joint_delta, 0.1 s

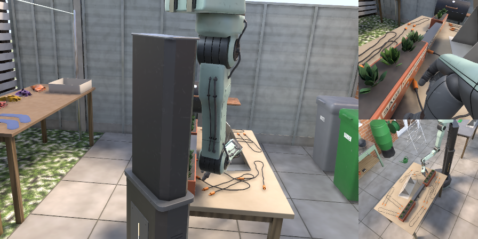R joints -34 4 79 38 -63 -27, 377 384 65, -38 20 -90, 52 85 -4, 45, tips 20 12 147, 19 100 148, 8 52 90, -13 49 80. Torso joints 831. Base. Camera -527 -732 803, 52 80 -30, 84 -53 5

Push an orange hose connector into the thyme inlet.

R497502468526542476501t500500499m500500500r500500500 B500500500
